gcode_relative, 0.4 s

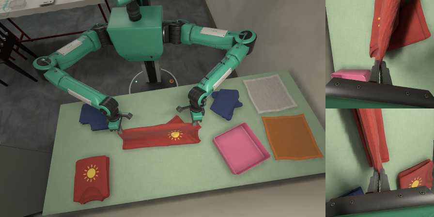R 677 -82 130, 35 2 -94, 93 8 35, 4. L 627 346 134, 36 3 -93, -93 -8 -36, 4. Base. Camera 892 224 947, -40 -7 -91, -3 100 -6

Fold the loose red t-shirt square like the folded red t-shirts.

T1 G91 G1 X-23.6 Y-1.7 Z-23.9 A0.6 B-2.7 C0.0 S0.0
T2 G91 G1 X-24.1 Y-1.9 Z-23.4 A0.5 B-2.8 C0.0 S3.9
